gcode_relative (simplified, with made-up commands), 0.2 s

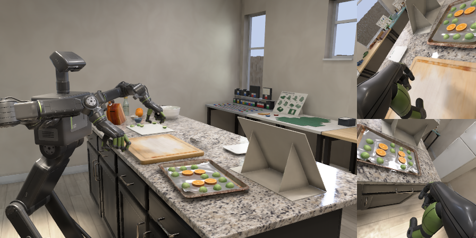R 429 -288 169, -1 0 -100, 100 0 -1, 30, tips 15 16 107, 16 78 108, 6 44 74, -10 41 66, -21 39 59. L 430 273 177, 0 1 -100, -100 1 0, 30, tips 16 -16 107, 16 -78 108, 7 -44 74, -10 -40 66, -22 -39 60. Base. Camera 948 -1426 534, -22 96 -18, 98 22 0

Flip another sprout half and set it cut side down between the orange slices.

T1 G91 G1 X-0.8 Y1.6 Z0.6 A0.0 B0.0 C0.0 S29.6
T2 G91 G1 X-0.7 Y1.6 Z-0.2 A0.0 B0.0 C0.0 S29.7
M100 (base) -17.8 24.4 4.2
